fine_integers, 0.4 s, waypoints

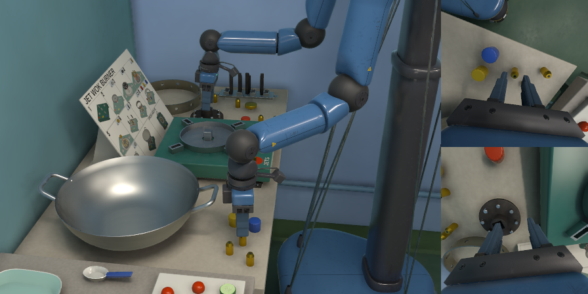R 493 -239 82, 8 0 -100, 14 99 1, 53. L 387 419 55, 0 0 -100, -2 100 0, 31. Base. Camera 409 1467 866, 2 -87 -49, -100 -1 -2
49304,-23908,8178,2193,30516,102,5333,38674,41905,5508,376,-31414,-33,3142,0,0,0

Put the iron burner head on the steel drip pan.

49993,-28238,6091,2244,31320,110,5333,38678,41892,5507,376,-31409,-39,3142,-10,-4,-1
